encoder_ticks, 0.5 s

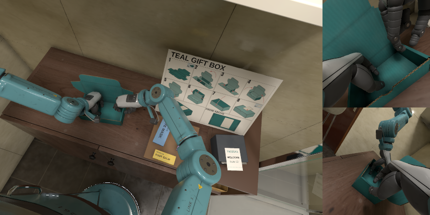R joints 64 20 -70 65 109 -60 -74, 497 -11 64, -3 25 -97, -14 96 26, 6, tips 16 33 123, 16 62 123, 7 46 63. L joints 90 24 -125 102 30 -59 119, 494 97 17, 1 -11 -99, -99 -12 1, 12, tips 15 -27 125, 15 -65 126, 6 -43 74. Torso joints 324. Base. Camera 211 -199 797, 43 5 -90, 28 -96 8
2772,2280,1247,2787,3287,1365,1205,6,16,33,123,16,62,123,7,46,63,3068,2323,631,3209,2385,1374,3397,12,15,-27,125,15,-65,126,6,-43,74,324,0,0,2048

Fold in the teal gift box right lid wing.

2786,2336,1265,2856,3315,1402,1375,14,15,26,124,15,67,125,7,43,72,3060,2319,627,3194,2393,1384,3390,17,15,-27,125,14,-75,126,6,-43,74,324,0,0,2048
